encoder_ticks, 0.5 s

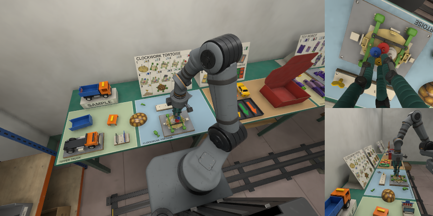R joints 56 -75 25 129 -8 30 -54, 418 -39 74, 0 0 -100, -91 42 0, 18. Torso joints 743. Base. Head -13 54. Camera 11 152 767, 57 -14 -81, -23 -97 0
2690,1192,2338,3517,1958,2385,1437,18,743,0,0,2048,1895,2668

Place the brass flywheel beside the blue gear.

2693,1188,2361,3520,1966,2354,1445,11,743,0,0,2048,1895,2668
